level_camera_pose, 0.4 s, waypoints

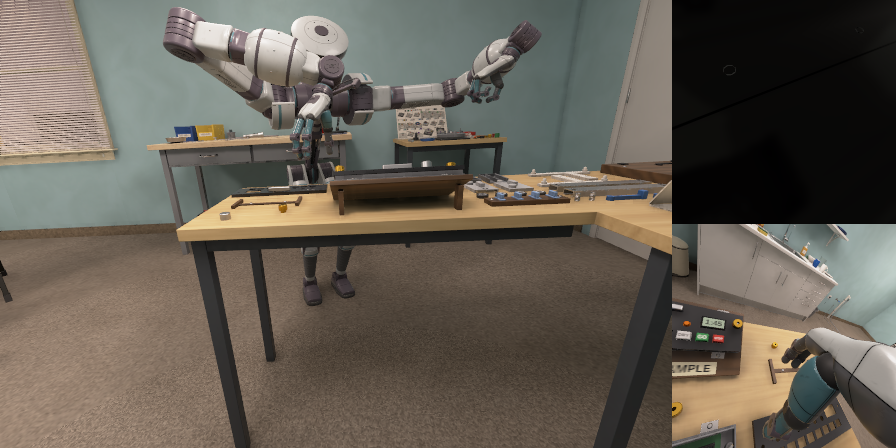R -61 72 935, 0 100 -1, -58 0 -81, 102, tips 21 -4 153, 34 118 155, 9 120 154. L 599 -50 1308, 0 100 1, 100 0 -2, 4, tips 25 -41 134, 26 -75 135, 9 -54 93. Base. Camera 969, -2 31 95, 100 5 0
R485518484500600499442500419102t500500500i500500500m500500500 L650487577500600501600500498004t500500500i500500500m500500500 B500500500

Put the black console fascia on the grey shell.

R476522486500600500407500464071t500517500i500483500m500482500 L650488577m500499500
